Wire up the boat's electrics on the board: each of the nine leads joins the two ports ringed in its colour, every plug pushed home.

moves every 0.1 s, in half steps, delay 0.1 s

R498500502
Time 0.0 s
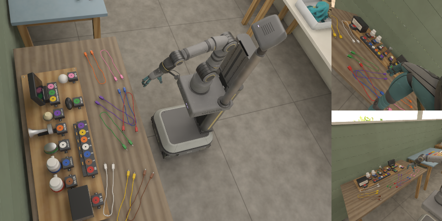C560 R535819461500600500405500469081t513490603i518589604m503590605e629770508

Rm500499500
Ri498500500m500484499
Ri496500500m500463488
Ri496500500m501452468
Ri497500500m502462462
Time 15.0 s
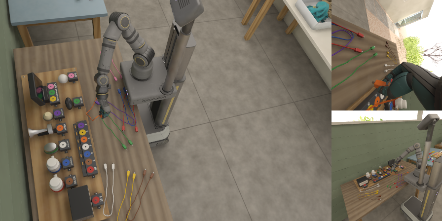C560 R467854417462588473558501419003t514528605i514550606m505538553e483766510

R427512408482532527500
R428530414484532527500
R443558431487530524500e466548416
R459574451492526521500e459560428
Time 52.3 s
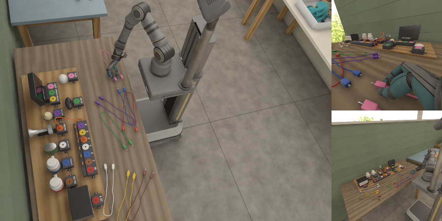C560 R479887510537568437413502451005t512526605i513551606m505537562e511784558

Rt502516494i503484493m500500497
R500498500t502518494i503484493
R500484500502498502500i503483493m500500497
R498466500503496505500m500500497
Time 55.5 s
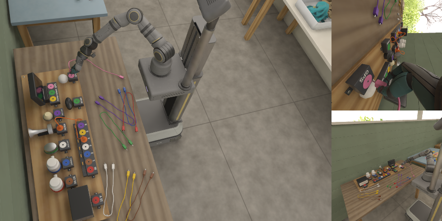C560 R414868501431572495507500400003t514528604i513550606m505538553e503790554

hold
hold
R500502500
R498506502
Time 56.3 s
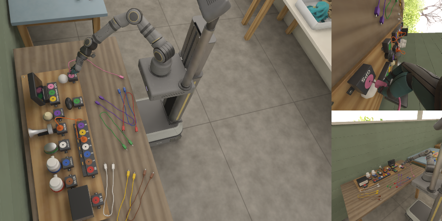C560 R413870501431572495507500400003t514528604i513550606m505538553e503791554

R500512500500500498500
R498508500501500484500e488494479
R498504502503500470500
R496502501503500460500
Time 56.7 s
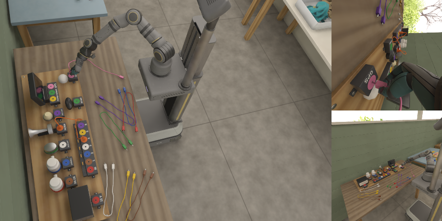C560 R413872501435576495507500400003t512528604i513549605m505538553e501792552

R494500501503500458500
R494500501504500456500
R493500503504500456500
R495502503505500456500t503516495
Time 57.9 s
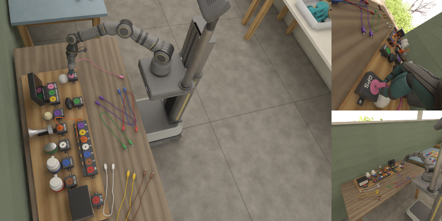C560 R413872501479598499507500400004t511527604i513549605m505538553e491798534

hold
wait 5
R502502500502500498500
R504502499504500499500t505525489i505476488
R502506498t506529486i506472485
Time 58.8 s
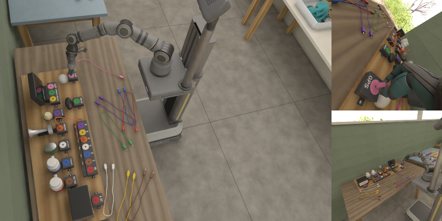C560 R413872501479598499507500400004t511527604i513549605m505538553e491798534

R502512502500498500500
R503516505494500499500t506529486
R505518507492500500500i506471484
R505516503496500499500
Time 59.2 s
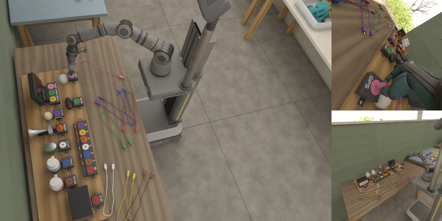C560 R413873501479598498507500400003t510528604i513549605m505538553e491798535

R506516501504500499500
R502516502498500498500
R497516503492500498500
R495516503494500499500
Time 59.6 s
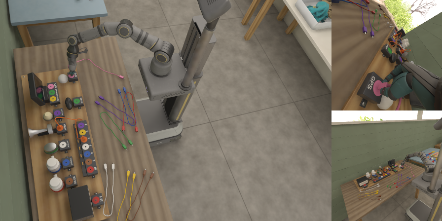C560 R414874501479598498507499400002t507529604i514549605m505538552e491798535

R496514501504500499500
R500512498512500501500
R504512499512500501500
R502508500506500499500
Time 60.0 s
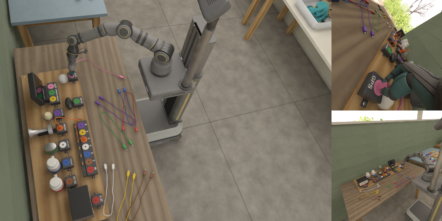C560 R414875501479598498507499400002t507529604i514549605m505538552e490799535

R500502502498500498500
hold
hold
hold
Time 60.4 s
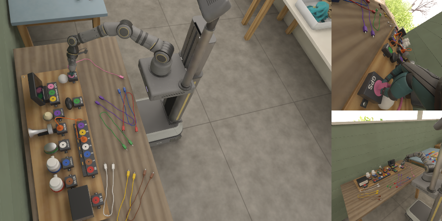C560 R414875501480598499507500400002t507529604i514548605m505538553e490798534

R499508504496500501500t509531485i506469482
R499512506492500500500
R501516506
R503518505496500499500i506469482
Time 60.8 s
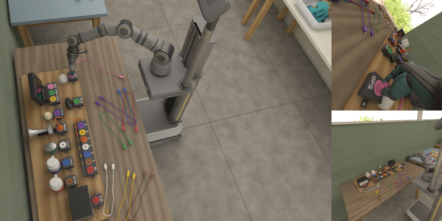C560 R414875501479598497507498400002t506529603i514548605m505538552e490799535

R503518505496500499500
R503516505494500499500
R501514506492500498500
R496514507490500498500
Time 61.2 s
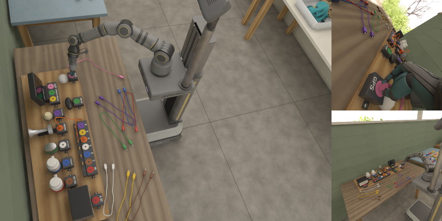C560 R415876501479598492507494400000t502529603i514546605m505538552e491800537

R495516505498500500500t514531485
R493516503508500500500
R496516499518500500500
R498516498520500500500
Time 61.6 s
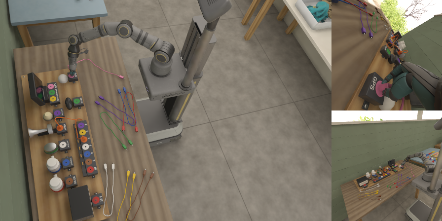C560 R414876501479598492507494400000t501530603i515546605m505538552e490800536

R502516500510500500500
R503516505498500500500
R501516506494500499500
R499516506496498499500
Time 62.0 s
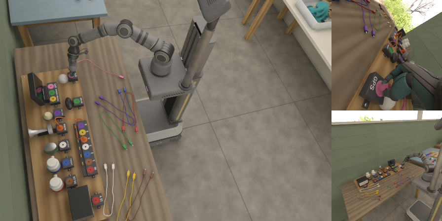C560 R415876501479598497507498400000t501529602i514546605m505538552e491799536

hold
R497516503500500498500
hold
hold
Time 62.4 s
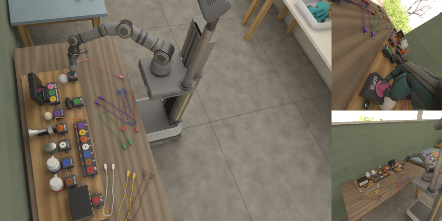C560 R415876501479598495507496400000t501530602i514546605m505538553e490800536

hold
R500506502t515528488i505474485m500500501
R500498500t513514496i502488494m500500502
R502490498t512496501i499506500m500500505
R506476499t511490502i498513501m500499505
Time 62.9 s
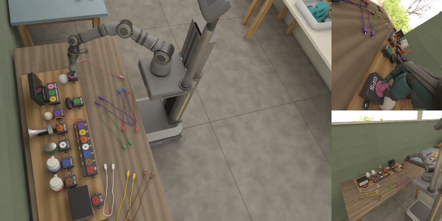C560 R414876501480598495507496400001t502529603i515546605m505538554e491799536

R516440503502502492500t512490502i498515501m500500506
R525406506502508482500t509492500i498511500m500500506
R548404515503514468500t502497500i499504500m500500502
R573422524501518457500t499500500i499500500m500500502
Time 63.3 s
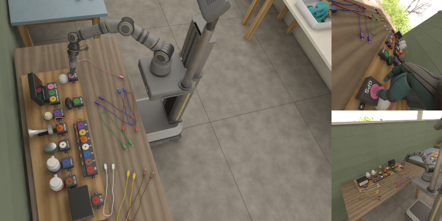C560 R417867502484599496505497400017t514519605i513560605m505537560e493793536

R595456535500520451500
R606486540497522448500i500499500
R610508540495522448500i500499500m500499501
R612520541495522448500
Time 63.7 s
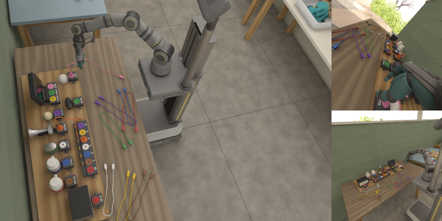C560 R433857507512599497491498400017t513519605i512560605m505537562e500782538

R612528541493520447500
R612534541491520449500
R610540538488520450500
R607548536486520450500
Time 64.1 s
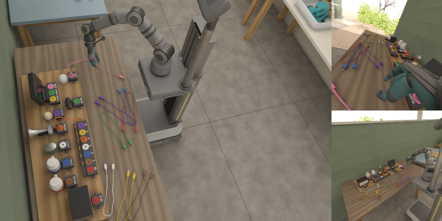C560 R455861514542590489477499403016t513519605i513560605m505536562e505779542

R593560524486520452500
R575570514487518458500
R551570503492510472500
R531558497497504487500
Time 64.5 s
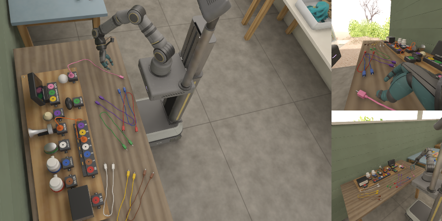C560 R475872519566570473463499407016t513519605i513560605m505536562e504785550

R513536495
hold
hold
R500500500
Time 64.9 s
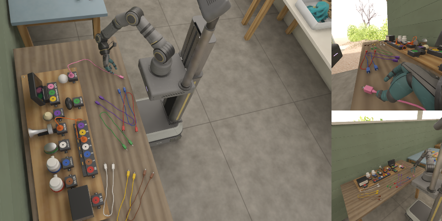C560 R478878518568568472463500407016t513519605i513560605m505536562e502788551

hold
R502500498
R513508495
R529520488502502498500
R543534483504504499500
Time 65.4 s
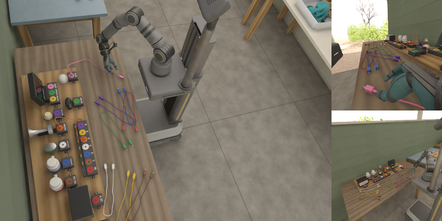C560 R480879518568568473463500407016t513519605i513560605m505536562e503788551

R547540480504504499500
R538534484e497504497
R523524491
R509512496
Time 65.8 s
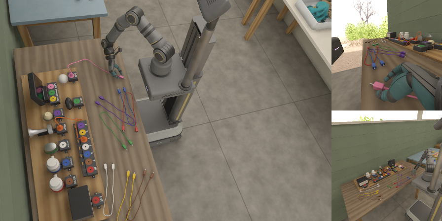C560 R487886515568568473461502408016t513519605i513560605m505536562e503788551

hold
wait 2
Rt500505500i500494500
hold
Rt500505500i500494500
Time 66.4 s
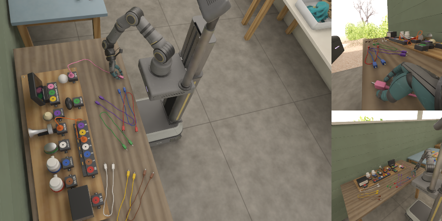C560 R488887514568568473461502408015t513520605i513559606m505536562e502788551

Rt500505500i501494500
Rt500504500i501494500
Rt500504500i501494500
Rt500501499i500497499
